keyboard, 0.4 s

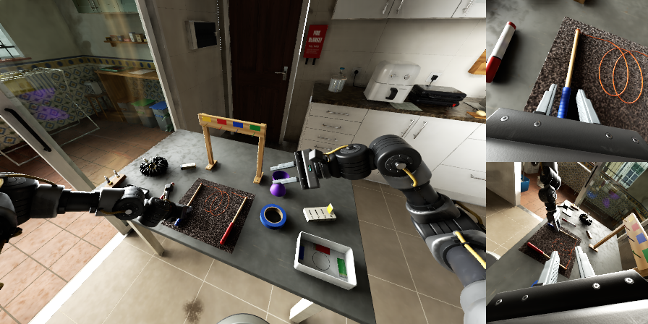R 106 368 367, -86 47 23, -12 -60 79, 31. L -265 638 427, 15 79 60, 97 0 -25, 38. Base. Camera 662, 0 65 76, 100 0 0

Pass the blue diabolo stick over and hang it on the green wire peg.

L> f6 w2
